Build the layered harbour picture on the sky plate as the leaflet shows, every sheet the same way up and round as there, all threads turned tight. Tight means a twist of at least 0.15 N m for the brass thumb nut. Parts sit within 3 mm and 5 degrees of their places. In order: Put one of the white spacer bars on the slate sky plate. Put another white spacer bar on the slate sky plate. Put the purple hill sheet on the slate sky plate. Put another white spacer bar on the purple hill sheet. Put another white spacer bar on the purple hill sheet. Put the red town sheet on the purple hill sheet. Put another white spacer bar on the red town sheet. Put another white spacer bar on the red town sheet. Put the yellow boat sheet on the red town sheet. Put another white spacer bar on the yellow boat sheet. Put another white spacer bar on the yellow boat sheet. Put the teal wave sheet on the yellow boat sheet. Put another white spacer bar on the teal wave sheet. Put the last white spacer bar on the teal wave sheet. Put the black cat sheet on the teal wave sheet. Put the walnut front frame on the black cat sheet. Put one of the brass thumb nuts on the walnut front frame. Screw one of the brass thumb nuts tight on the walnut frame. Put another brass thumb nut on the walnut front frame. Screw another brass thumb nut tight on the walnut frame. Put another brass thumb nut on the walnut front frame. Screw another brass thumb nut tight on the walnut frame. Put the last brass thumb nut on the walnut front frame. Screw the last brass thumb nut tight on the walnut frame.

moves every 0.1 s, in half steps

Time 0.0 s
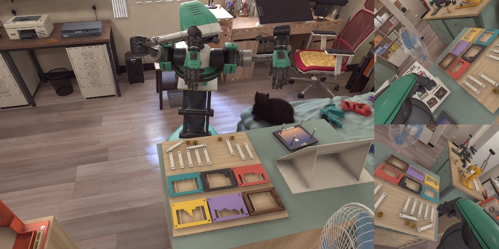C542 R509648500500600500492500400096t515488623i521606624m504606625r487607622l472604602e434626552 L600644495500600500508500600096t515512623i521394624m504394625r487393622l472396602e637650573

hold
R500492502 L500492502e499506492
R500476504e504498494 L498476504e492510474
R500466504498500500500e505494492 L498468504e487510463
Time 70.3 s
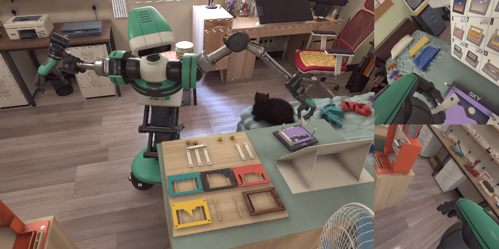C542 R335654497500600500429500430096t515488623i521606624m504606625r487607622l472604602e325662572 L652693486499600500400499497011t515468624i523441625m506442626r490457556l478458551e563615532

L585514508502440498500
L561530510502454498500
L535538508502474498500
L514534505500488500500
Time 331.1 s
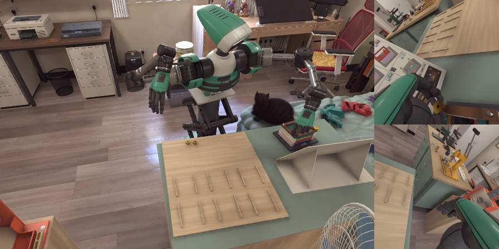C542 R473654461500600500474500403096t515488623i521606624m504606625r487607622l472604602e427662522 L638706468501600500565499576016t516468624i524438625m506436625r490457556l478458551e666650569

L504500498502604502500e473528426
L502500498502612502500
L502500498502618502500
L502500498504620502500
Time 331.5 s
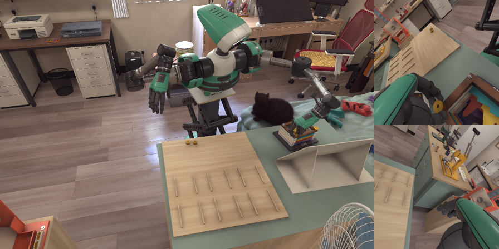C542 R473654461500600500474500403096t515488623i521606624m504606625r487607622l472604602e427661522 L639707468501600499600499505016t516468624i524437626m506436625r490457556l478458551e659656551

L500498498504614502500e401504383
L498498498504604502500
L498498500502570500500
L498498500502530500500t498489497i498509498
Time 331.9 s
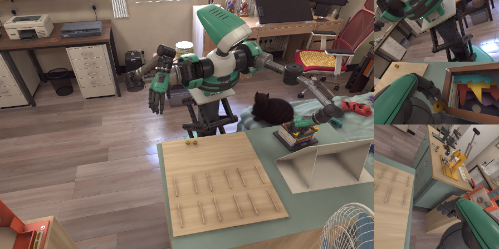C542 R473654461500600500474500403096t515488623i521606624m504606625r487607622l472604602e427662522 L639707468500600499585499447016t516468624i524437626m506436625r490457556l478458551e641657532

hold
hold
L500500500500500500500
hold
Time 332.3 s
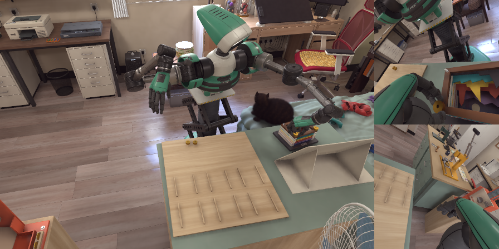C542 R473654461500600500474500403096t515488623i521606624m504606625r487607622l472604602e427662522 L639707468501600499584499445016t515468624i524437626m506436625r490457556l478458551e640657531

hold
hold
Lt498490497
Lt499495499i499504499m500503499
L498498500504494502500t501500500i500499500m500501500
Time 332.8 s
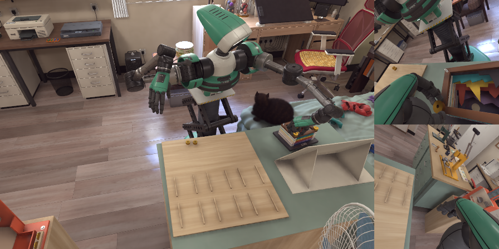C542 R473654461500600500474500403096t515488623i521606624m504606625r487607622l472604602e427662522 L639707468501600499584499446017t515468625i524437626m506435625r490457556l478458551e640657531

L498498500504464502500t500501500m500499500
L498496500502428502500t500502500i500498500m500499500
L500496502500402500500t500502500i500498500m500498500e595496593
L500496504498388502500t500503500i500497500m500497500
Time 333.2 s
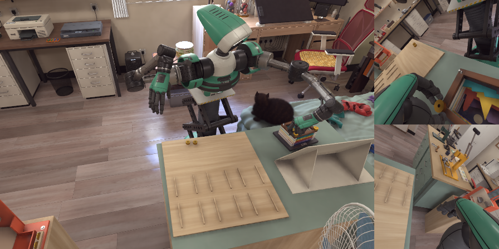C542 R474654461500600500474500403096t515488623i521606624m504606625r487607622l472604602e427662522 L639706468502600500600498495022t515471625i524433626m506433626r490457556l478458551e651656541

L498498504498380502500t500505500i499496499m500496500r500501502l500501501e585492618
L498500504498378504500m500498500r500502506l501502505
L496500502498386504500i500499500r500501505l501501504e545476595
L498498502498394504500r500501503l501501506
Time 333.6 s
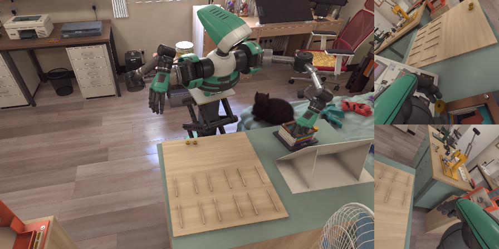C542 R474654461500600500474500403096t515488623i521606624m504606625r487607622l472604602e427662522 L639706468501600500572499570030t515475625i524430626m506431626r490459561l478460555e665653563

L498500502498402502500i500501500r500502504e514456557
L498502502498408502500m501500500l500501504
L498500500498412502500l500500502
L498500500500414502500r500500502
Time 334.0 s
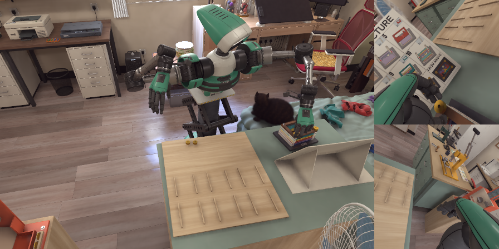C542 R473654461500600500474500403096t515488623i521606624m504606625r487607622l472604602e427662522 L638706468500600500515500599029t515475625i523431626m507431626r490461564l478461559e666645572

Re500500498 L498500500500414500500e495496490
L500500500500412498500r500499501e494516476
L500502498500400498500r500499501
L500500498500388500500
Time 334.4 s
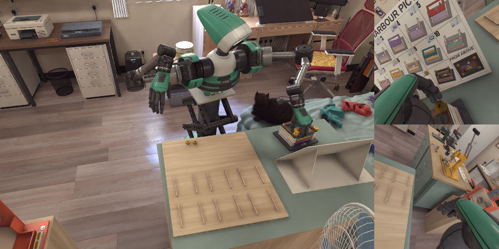C542 R474654461500600500474500403096t515488623i521606624m504606625r487607622l472604602e427662522 L638706468499600500450500587029t515475625i523431626m507431626r490460566l478461559e665645567

L498500498500380500500e456480413
L500500498500378498500
L500500498502378498500e431482401
L498500500502380498500
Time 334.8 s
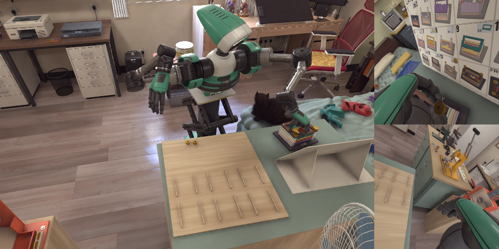C542 R473654461500600500474500403096t515488623i521606624m504606625r487607622l472604602e427662522 L638706468499600499402499518029t515475625i523431626m507431626r490460566l478461559e655642549

L498498500502380498500e424500415
L496502502504380500500e418500422
L498500500502380502500e415496430
L498500498500380502500
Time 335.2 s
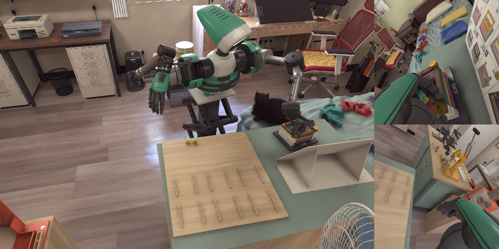C542 R473654461500600500474500403096t515488623i521606624m504606625r487607622l472604602e427662522 L638706468500600499422500438029t515475625i523431626m507431626r490460566l478461559e639641534

L498498500500386500500e436534450
L498504504502400502500e437522460
L500500502500440502500
L500498498500478500500
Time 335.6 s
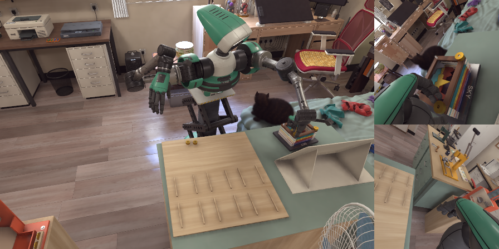C542 R473654461500600500474500403096t515488623i521606624m504606625r487607622l472604602e427662522 L638707468500600500469500405029t515475625i523431626m507431626r490460566l478461559e628646526

hold
L500500502500500500500
hold
hold
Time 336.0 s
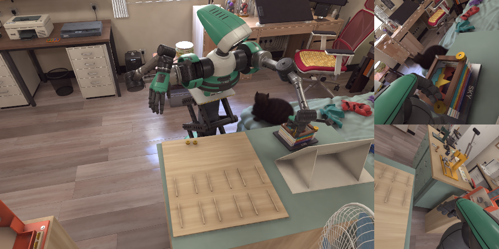C542 R473654461500600500474500403096t515488623i521606624m504606625r487607622l472604602e427662522 L638707468500600500469500405029t515475625i523431626m507431626r490460566l478461559e627646526

Lt500496500i500504500m500503500
Lt500494500i500506500m500506500
Li500506500
L500500500500506500500t500495500i500506500m500506500
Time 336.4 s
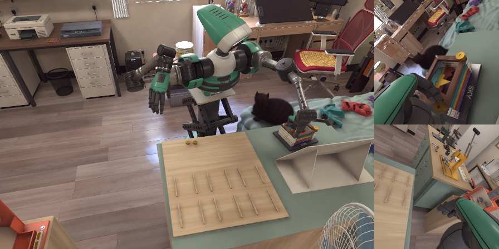C542 R473654461500600500474500403096t515488623i521606624m504606625r487607622l472604602e427662522 L638707468500600500469500405020t515471625i523435626m507435626r490460566l478461559e627646526

L500500500500534500500t500498499i500502499m500502499
L500500500500568500500t501493497i500504498m499503498r500500499l501500499e520452523
L500500500500596500500t501488496i499505498m499505497r500500497l501500497
L502498502502612500500t500488496i499506498m500506497
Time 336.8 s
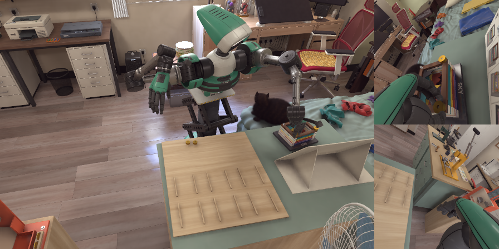C542 R473654461500600500474500403096t515488623i521606624m504606625r487607622l472604602e427662522 L638707468500600500425500434017t516469624i524437625m506436625r490460564l479460557e631638530

L502498502502618500500m500506498r500500497e548442557
L502498502500618500500r500500497l501500498
L502498504500614500500t500488497l501500498e571480571
L502500504500610500500m500504498r500500497l500500498
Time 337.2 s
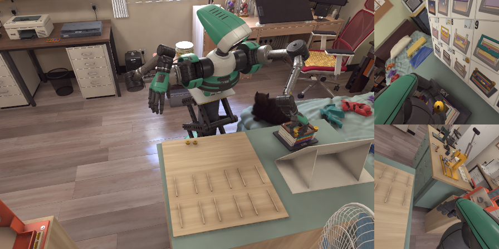C542 R473654461500600500474500403096t515488623i521606624m504606625r487607622l472604602e427662522 L637707468500600500401500512017t516469624i524438625m506437625r490460561l479460555e643630543

L502500502500606500500r500500497l500500498
L502500502500600500500e568520577
L504500502500596500500r500499498l500499498
L504500502500594500500
